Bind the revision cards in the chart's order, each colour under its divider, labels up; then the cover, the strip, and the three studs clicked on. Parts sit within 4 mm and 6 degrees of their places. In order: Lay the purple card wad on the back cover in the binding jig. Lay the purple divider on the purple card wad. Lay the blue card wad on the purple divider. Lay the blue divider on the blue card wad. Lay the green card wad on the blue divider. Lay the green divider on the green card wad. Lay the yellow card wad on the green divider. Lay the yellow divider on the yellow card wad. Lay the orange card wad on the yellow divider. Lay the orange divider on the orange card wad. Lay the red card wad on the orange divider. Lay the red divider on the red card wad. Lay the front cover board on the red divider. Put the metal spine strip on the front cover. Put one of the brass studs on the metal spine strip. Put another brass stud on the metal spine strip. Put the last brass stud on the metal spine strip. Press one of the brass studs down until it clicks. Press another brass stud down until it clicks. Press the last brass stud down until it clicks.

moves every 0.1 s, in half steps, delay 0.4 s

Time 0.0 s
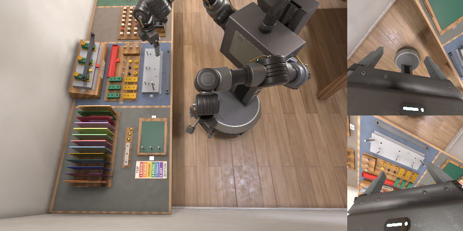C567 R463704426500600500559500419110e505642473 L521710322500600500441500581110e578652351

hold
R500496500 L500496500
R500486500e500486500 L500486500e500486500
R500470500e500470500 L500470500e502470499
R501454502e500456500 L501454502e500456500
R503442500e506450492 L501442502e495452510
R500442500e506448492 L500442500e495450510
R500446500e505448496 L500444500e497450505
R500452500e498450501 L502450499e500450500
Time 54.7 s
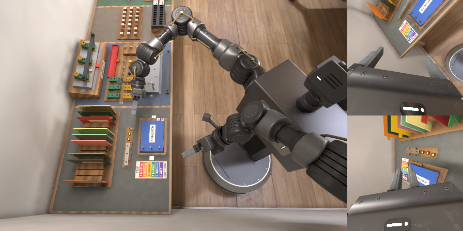C567 R438726343471553420469574560017e501679443 L511698292440578485568561541110e579607261

R435490461533536535500
R435498464534536534500
R436504465537536534500e438470369
R433514468537538534500e442476352
R434520470536538532500e449492343
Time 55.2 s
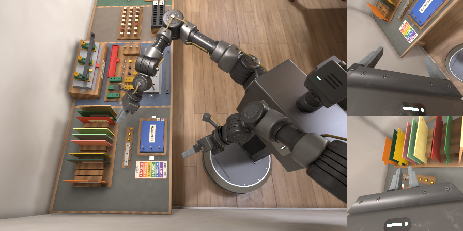C567 R422721333434554447470546584017e488673426 L511698292440578485568561541110e579607261

R438530474533534529500e460512350
R445536479530530522500e475524363
R458538488520520514500
R474534494512512508500
R487524500505506503500
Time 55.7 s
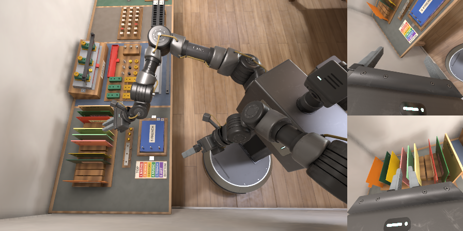C567 R406722325411542485489513599017e475669393 L511698292440578485568561541110e579607261

hold
hold
hold
R500512500
R501526502
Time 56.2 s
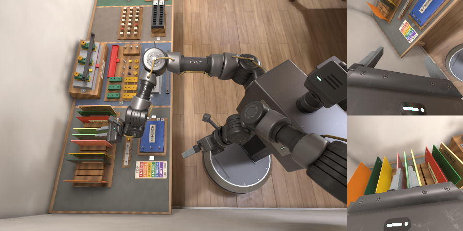C567 R399729322406534501501500600017e473674379 L511698292440578485568561541110e579607261

R501546502
R500560500
R500568500
R500562500
R502546499
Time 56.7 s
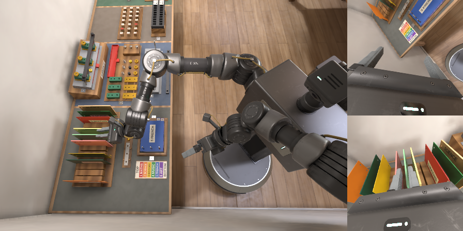C567 R399734323406534501501500600017e473676379 L511698292440578485568561541110e579607261

R502528499498500501483
R501512502
R501504502500500500500
hold
R500498500
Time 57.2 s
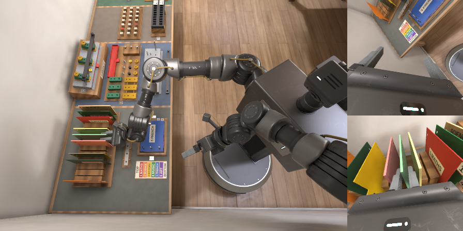C567 R399747322406534501501500600012e473682376 L511698292440578485568561541110e579607261

R502484499
R504464499
R510424499e500464516
R517390501e503452521
R526366499e504446520
R534362500497498500500e508442525
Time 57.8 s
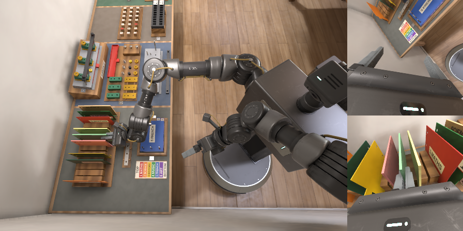C567 R399746323406534501501500600004e473682376 L511698292440578485568561541110e579607261

R545376501486488499500e513444558
R552400503472476498500
R555436506462468493500
R553460507456464488500
R552482505454462484500
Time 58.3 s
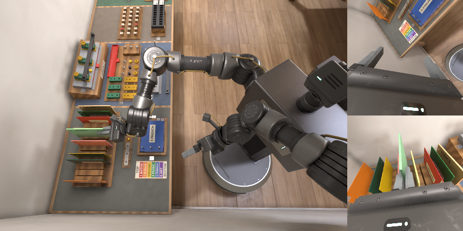C567 R405719322406535499499501600004e474668384 L511698292440578485568561541110e579607261

R551488504454460484500
R551494504456460482500
R551498507458460478500
R549502508459460474500
R550506509462460472500
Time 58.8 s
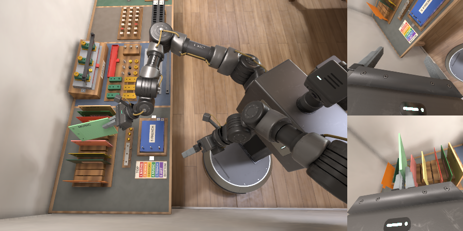C567 R417707324414537464476533591004e483670416 L511698292440578485568561541110e579607260

R552510511467460468500
R553514513470460465500
R553516515475460461500
R554520517478460459500
R554524520482460458500
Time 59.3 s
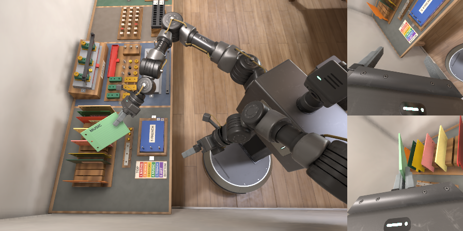C567 R429708325439534429461566565004e494679435 L511698292440578485568561541110e579607260

R555530521486462456500
R554534522491462455500
R555540524495462454500
R553548525498462454500
R552558527502462456500e478502477
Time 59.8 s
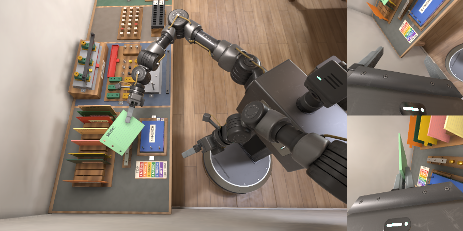C567 R441712329477532408470587538004e499682441 L511698292440578485568561541110e579607261

R545572525507464462500e473508465
R535578520508470472500e469510464
R523570512507480484500
R512550508503490492500
R505526503503496497500
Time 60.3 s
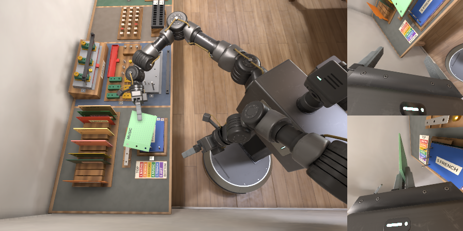C567 R454724335519531407494595530004e496683437 L511698292440578485568561541110e579607261

hold
hold
hold
hold
hold
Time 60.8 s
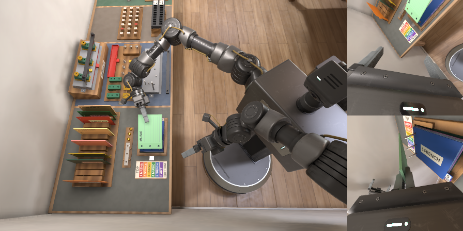C567 R458736338533532411501594534004e492685433 L511698292440578485568561541110e579607261

R500504500
R500510500
R500520500
R500530500
R502540499
R500550500
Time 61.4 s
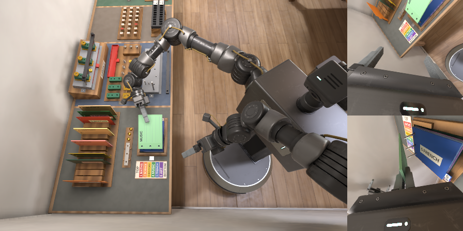C567 R458737338533532411500594534004e492686432 L511698292440578485568561541110e579607261

R500542500
R500530500500500500540
R500514500500500500540
R500504500500500500540
R502500499500500500540
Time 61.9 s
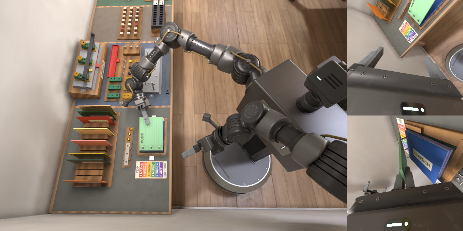C567 R458745338533532411501594534004e491689431 L511698292440578485568561541110e579607261

R502500499500500500540
R502500499500500500539
hold
hold
R500500503
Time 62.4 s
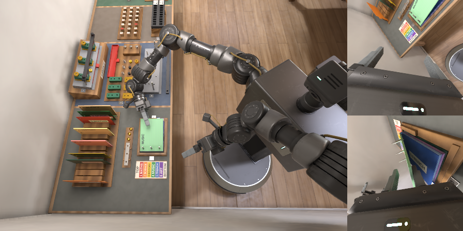C567 R458748338533532411501594534049e490691429 L511698292440578485568561541110e579607261

R501500510
R501500523
R501498544
R501494560501502502500
R497476561501506507500
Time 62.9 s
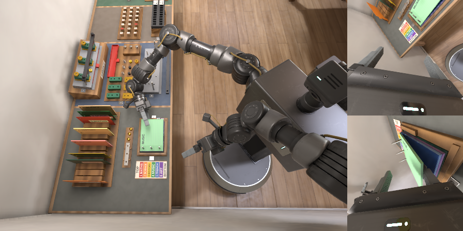C567 R458748338533532411501594534075e491691430 L511698292440578485568561541110e579607261

R488454550500512518460
R474436525499520530460
R461428504500528540460
R453430488502532546460
R449438486505534549460
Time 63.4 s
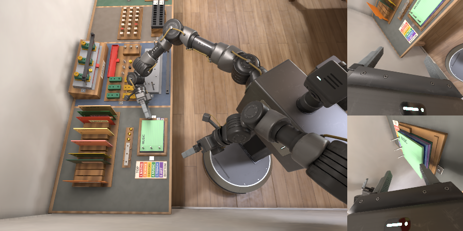C567 R457745350528534410497594534075e497687438 L511698292440578485568561541110e579607261

R444448487508534549470
R443458491511536546500
R441466496514536544500
R441470498518536542500
R439474502521536543500
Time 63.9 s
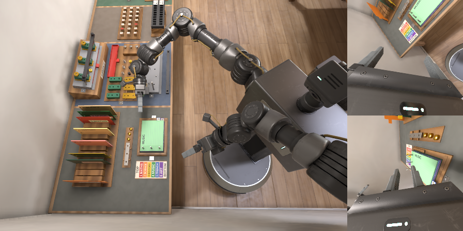C567 R446729349491540409473587541016e506684447 L511698292440578485568561541110e579607261

R440478504524538540500
R439482505527538537500
R439484505530540535500
R440488507533538532500e462486464
R440492510535540531500e455484457
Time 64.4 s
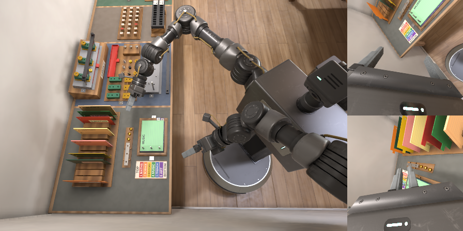C567 R432722349452542423460567562014e507683448 L511698292440578485568561541110e579607261

R438496511535540528500
R438504511538540526500
R437512509540540521500
R437522509540540519500
R438532508536538517500
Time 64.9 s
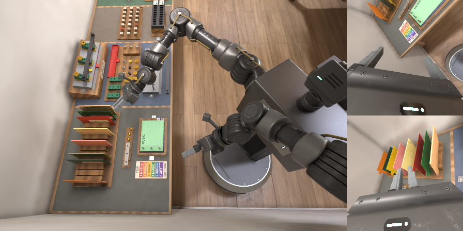C567 R417720351421541455470537588014e499680440 L511698292440578485568561541110e579607261

R444538509532532512500
R458540507522522507500
R473534505512514505500
R488522505504506502500
hold
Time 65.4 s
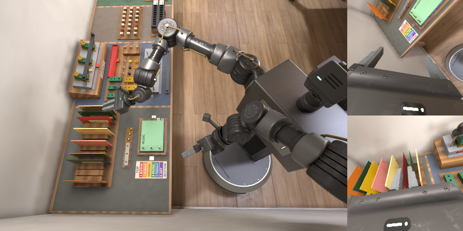C567 R403725353407536494495506600014e485679421 L511698292440578485568561541110e579607261

hold
hold
hold
R499512498
R499526498e498502491
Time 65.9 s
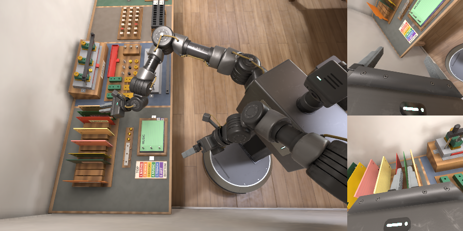C567 R399729354406534501501500600014e482681415 L511698292440578485568561541110e579607261

R502546499e495508488
R502560499e493512485
R500566500
R500560500
R502546499
R503530500500500500485
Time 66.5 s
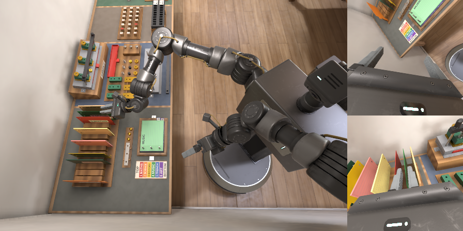C567 R399735354406534501501500600014e481682413 L511698292440578485568561541110e579607261

hold
R502504499
hold
R500498500
R502484499
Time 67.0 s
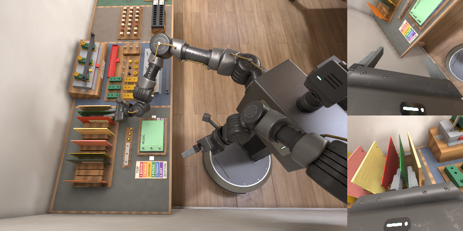C567 R399747354406534501501500600012e480685411 L511698292440578485568561541110e579607261

R504462499
R510424499
R517392501
R526368499e511464525
R533362498497498500500e511462519
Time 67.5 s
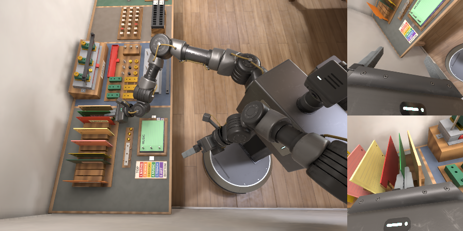C567 R399746354406534501501500600001e480684412 L511698292440578485568561541110e579607261

R544376493486488499500e522466541
R553402488472476495500e540474571
R555436484462468493500e553494589
R554460483457464490500
R550482481456462485500
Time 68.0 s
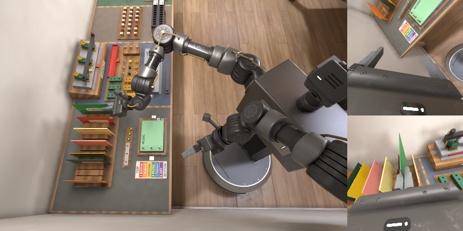C567 R405719353406534499500502600001e484677419 L511698292440578485568561541110e579607261

R547490478456460482500
R549496477456460480500
R550500478458460478500
R551504480459460474500
R551508483464460470500
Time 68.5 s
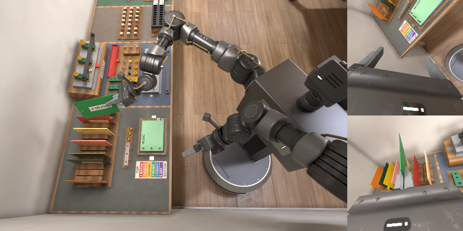C567 R417707350414536464476533591001e497678438 L511698292440578485568561541110e579607261

R551512483467460468500
R551516483470460465500
R552518484475460461500
R552522484479460460500
R554526486482460458500
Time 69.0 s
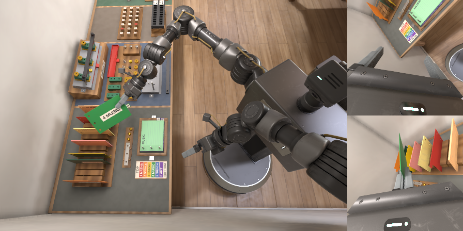C567 R429707345439534429462566564001e506681447 L511698292440578485568561541110e579607261

R555530484486460456500
R554532486491462455500
R555536487495462454500
R553546488499462453500
R552556490503462458500
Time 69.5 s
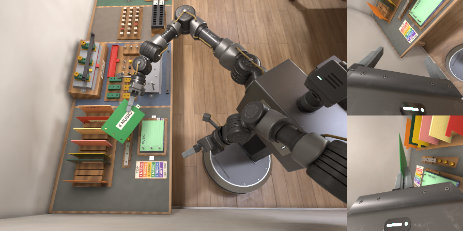C567 R441713341477532408471588538001e506682447 L511698292440578485568561541110e579607261

R546574492507464462500
R537582494508470472500e457512453
R523570496507480484500
R513548497503490492500
R506524498
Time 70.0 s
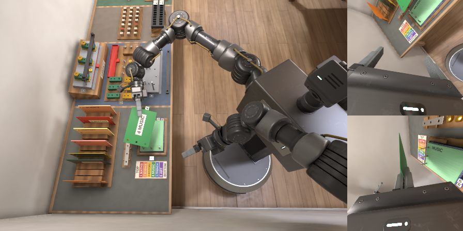C567 R453722339514532406492595531001e499684441 L511698292440578485568561541110e579606261

R503510500
hold
hold
hold
R500504500
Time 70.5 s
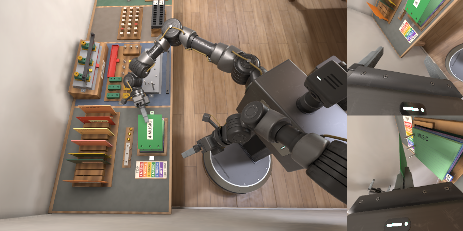C567 R458736338533532411501594534001e493687433 L511698292440578485568561541110e579607261

R500508500
R500518500
R502526499500498500500
R502536499
R500542500
R500538500
